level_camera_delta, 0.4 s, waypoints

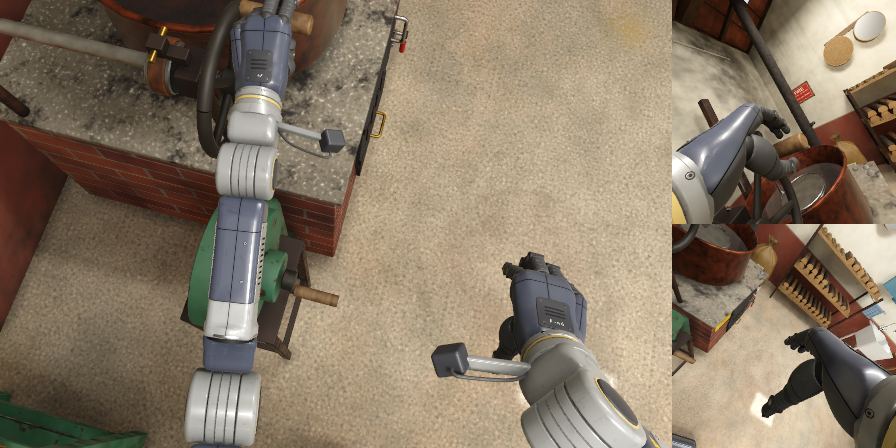R 209 666 91, 0 100 0, 26 0 97, 96, tips 15 -12 123, 21 106 124, 4 106 125, -13 107 122, -28 104 102. L -57 674 496, 15 57 80, 2 81 -58, 40, tips 15 -19 124, 24 -74 125, 6 -74 125, -10 -40 66, -22 -39 60. Camera 1906, 1 96 29, 100 -1 0

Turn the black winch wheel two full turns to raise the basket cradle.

R500500500500500500500 L504517523499499500486t500494500i500509500m500509500r500500500l500500500
